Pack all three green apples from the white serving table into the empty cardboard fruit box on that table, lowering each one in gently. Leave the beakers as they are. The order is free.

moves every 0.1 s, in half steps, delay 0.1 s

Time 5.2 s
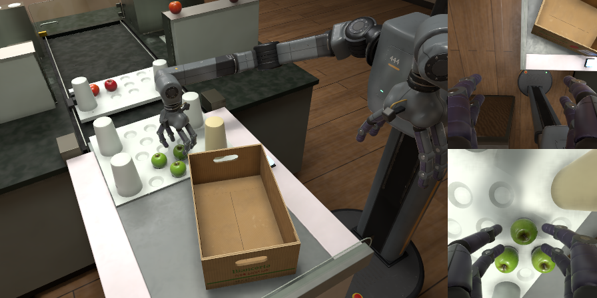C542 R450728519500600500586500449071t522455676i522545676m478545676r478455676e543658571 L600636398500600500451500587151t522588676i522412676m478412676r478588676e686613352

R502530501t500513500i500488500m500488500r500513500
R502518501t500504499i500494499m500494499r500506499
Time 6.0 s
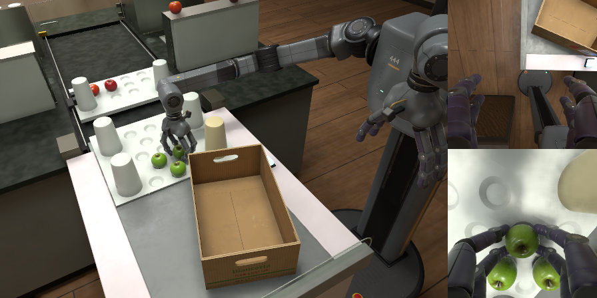C542 R451736518500600500586500449042t523469675i522530675m478531675r478469675e543661570 L600636398500600500451500587151t522588676i522412676m478412676r478588676e686613352

R500470500
R500458500
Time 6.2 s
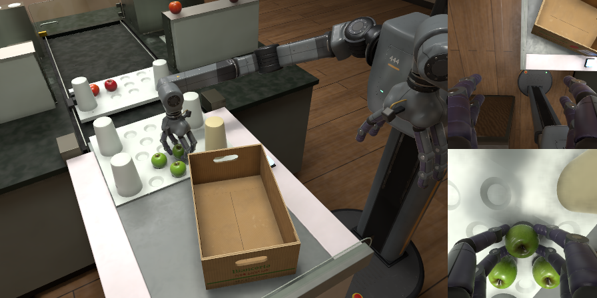C542 R451734518500600500586500449042t523469675i522530675m478531675r478469675e543660570 L600636398500600500451500587151t522588676i522412676m478412676r478588676e686613352

R500442500
R500434500
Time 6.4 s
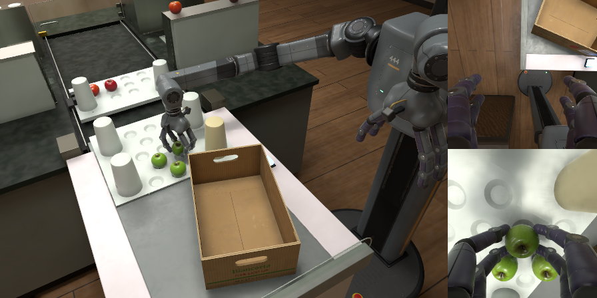C542 R451730519500600500586500449042t523469675i522530675m478531675r478469675e543659571 L600636398500600500451500587151t522588676i522412676m478412676r478588676e686613352

R500436500
R502448501
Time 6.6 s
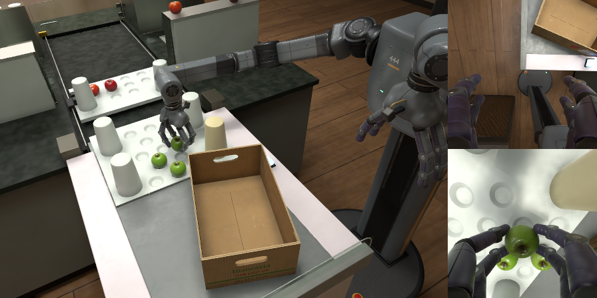C542 R450723518500600500586500449042t523469675i522530675m478531675r478469675e543656572 L600636398500600500451500587151t522588676i522412676m478412676r478588676e686613352

R501470498
hold
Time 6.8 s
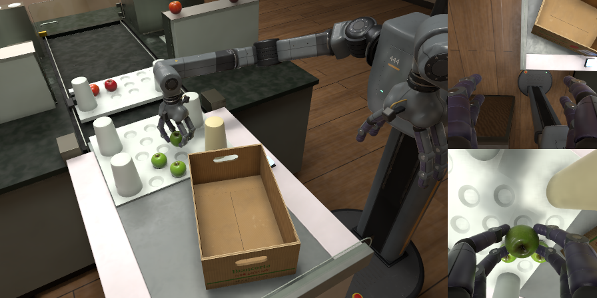C542 R451718518500600500586500449042t523469675i522530675m478531675r478469675e542655573 L600636398500600500451500587151t522588676i522412676m478412676r478588676e686613352

R500500500
hold
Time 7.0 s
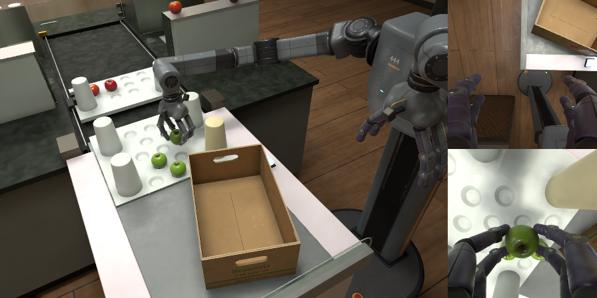C542 R451716518500600500586500449042t523469675i522530675m478531675r478469675e542654573 L600636398500600500451500587151t522588676i522412676m478412676r478588676e686613352

R502496501
R502482501
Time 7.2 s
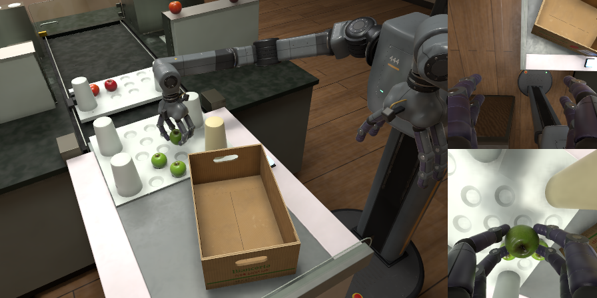C542 R451716518500600500586500449042t523469675i522530675m478531675r478469675e542654573 L600636398500600500451500587151t522588676i522412676m478412676r478588676e686613352

R500464500
R501438496
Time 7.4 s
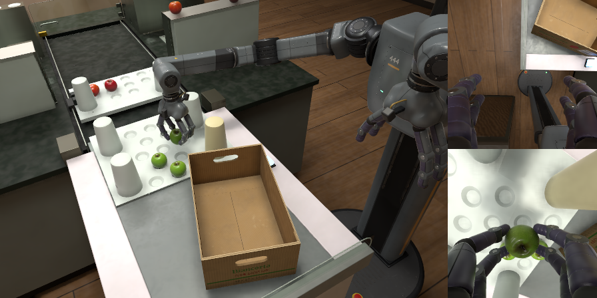C542 R451714519500600500586500449042t523469675i522530675m478531675r478469675e542654573 L600636398500600500451500587151t522588676i522412676m478412676r478588676e686613352

R507418492
R518412476
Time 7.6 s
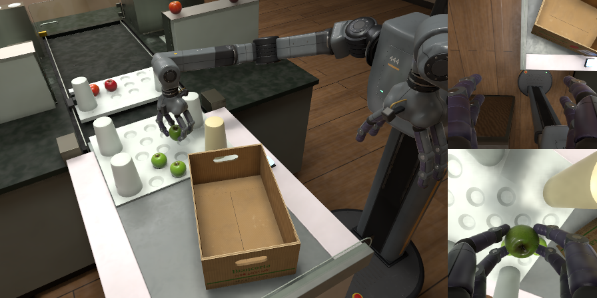C542 R451708518500600500586500449042t523469675i522530675m478531675r478469675e541652573 L600636398500600500451500587151t522588676i522412676m478412676r478588676e686613352

R529416459501498498500
R540430439501492498500
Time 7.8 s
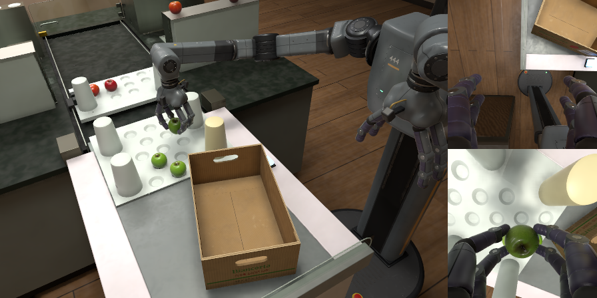C542 R452698516500600500586500449042t523469675i522530675m478531675r478469675e541649573 L600636398500600500451500587151t522588676i522412676m478412676r478588676e686613352

R548446427502486501500
R554464418502482501500
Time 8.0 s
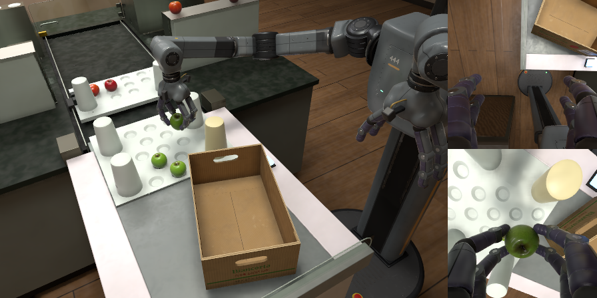C542 R457690510500600500587500451042t523469675i522530675m478531675r478469675e540648572 L600636398500600500451500587151t522588676i522412676m478412676r478588676e686613352

R558474415501480498500
R558482415499478498500
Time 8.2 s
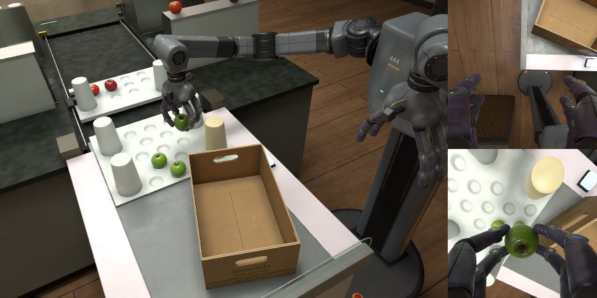C542 R463686501499600500590501457042t523469675i522530675m478531675r478469675e539647569 L600636398500600500451500587151t522588676i522412676m478412676r478588676e686613352

R558488415499476498500e490498470
R558494413500474500500e489494467
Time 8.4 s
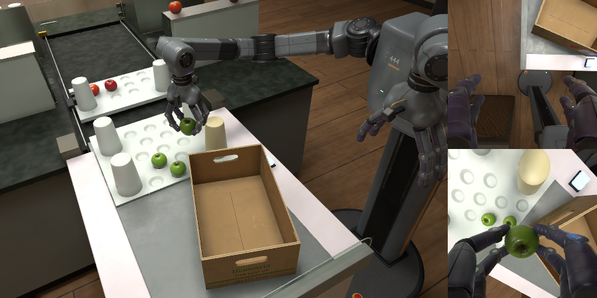C542 R469684491500600500594500465042t523469675i522530675m478531675r478469675e538648566 L600636398500600500451500587151t522588676i522412676m478412676r478588676e686613352

R559496411500472500500e487482467
R558498413499472498500
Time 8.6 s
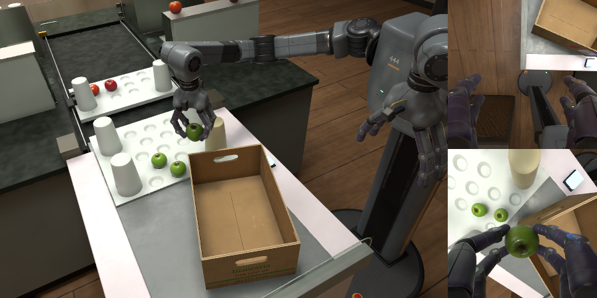C542 R474683484500600500596500472042t523469675i522530675m478531675r478469675e537647563 L600636398500600500451500587151t522588676i522412676m478412676r478588676e686613352

R557500415498472499500
R557508415500472500500
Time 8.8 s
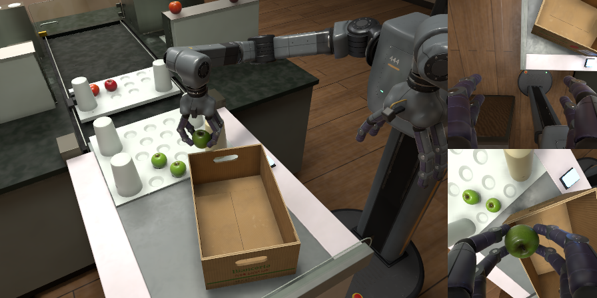C542 R482683472500600501599500485042t523469675i522530675m478531675r478469675e535645558 L600636398500600500451500587151t522588676i522412676m478412676r478588676e686613352

R558512415500472500500e492496451
R558522415498472499500e493492454
